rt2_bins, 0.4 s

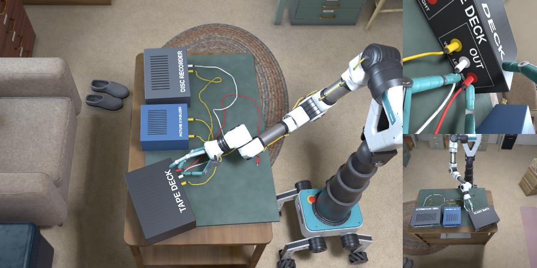R 758 -67 60, 84 17 -52, 47 -71 52, 50, tips 0 -24 197, 55 34 200, -5 3 197. Base. Camera 795 769 1785, -7 -50 -86, -99 10 2

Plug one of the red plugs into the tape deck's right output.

0 128 128 128 128 128 128 203 128 128 128 128 128 128 128 128 128 128 128 128
